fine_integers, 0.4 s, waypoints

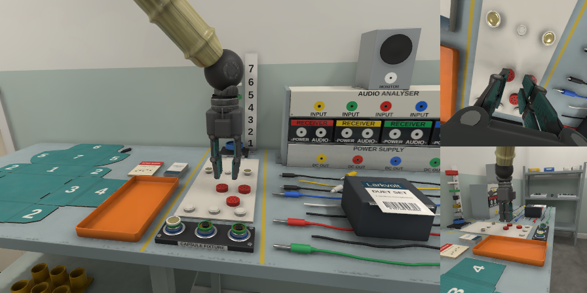R 563 -630 65, -2 0 -100, -45 -89 1, 29. Base. Camera 5 -450 316, 91 -27 -31, -29 -96 -3
56253,-62976,6527,30487,-7284,-254,2943,0,0,0

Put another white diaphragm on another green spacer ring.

62858,-70838,4901,30485,-7289,-80,2944,25,0,1
